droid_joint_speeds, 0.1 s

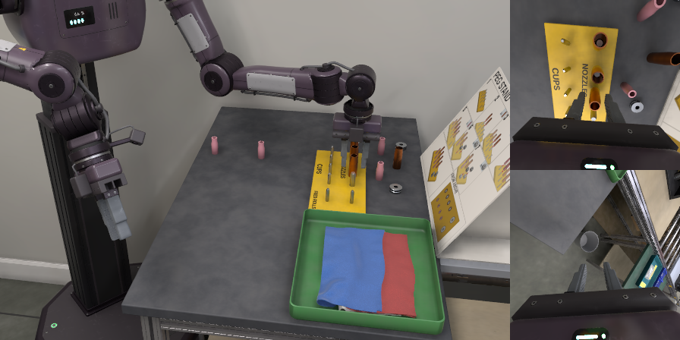R joints 101 46 -117 107 -52 -26 56, 574 -193 1003, 53 0 -85, 85 0 53, 31. L joints 21 12 21 75 16 -99 92, 516 454 883, 0 0 -100, 75 66 0, 36. Torso joints 820. Base. Camera 1357 -510 1604, -68 53 -51, 62 79 -1

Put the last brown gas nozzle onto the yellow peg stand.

[0.00, 0.00, 0.00, 0.00, 0.00, 0.00, 0.00, 0.72, 0.01, 0.03, -0.03, 0.08, 0.01, -0.10, 0.01, 0.67, 0.000, 0.000, 0.000, 0.00]
